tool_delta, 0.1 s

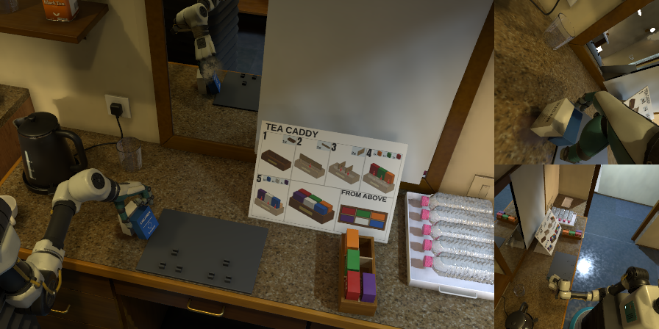R -278 1149 1024, 33 94 -13, 41 -2 91, 82, tips 15 -2 124, 24 95 125, 6 95 125, -10 40 66, -21 39 59. Base. Camera 1230, 2 68 73, 100 -3 0

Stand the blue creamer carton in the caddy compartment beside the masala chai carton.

R503500506500501500475t500513500i500486500m500488500r500500500l500500499 B500500500
